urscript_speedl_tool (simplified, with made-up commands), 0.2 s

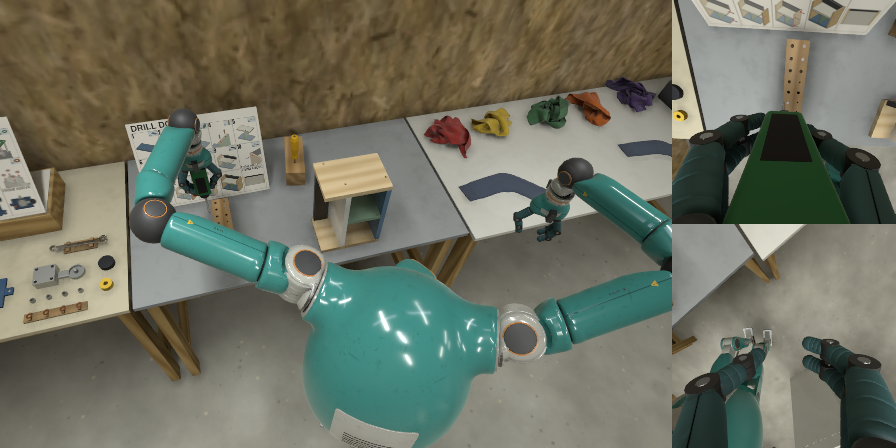R 591 921 666, 1 100 1, 96 0 -27, 40, tips 0 -29 145, 12 28 146, -12 28 147. L -324 974 819, 1 100 -1, 96 -1 29, 35, tips 0 26 145, 12 -26 146, -12 -26 146. Base. Camera 1235, 5 81 58, 100 -7 0

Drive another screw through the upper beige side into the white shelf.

right: speedl(in_tool([0.000, 0.000, 0.000, 0.00, 0.00, 0.00]), a=5)
right: rq_move(174)
right: set_thumb([0.000, 0.000, 0.000])
right: set_index([0.000, 0.000, 0.000])
right: set_middle([0.000, 0.000, 0.000])
left: speedl(in_tool([0.000, 0.000, 0.000, 0.00, 0.00, 0.00]), a=5)
left: rq_move(215)
left: set_thumb([0.000, 0.000, 0.000])
left: set_index([0.000, 0.000, 0.000])
left: set_middle([0.000, 0.000, 0.000])
set_base([-0.160, 0.036, -0.03])
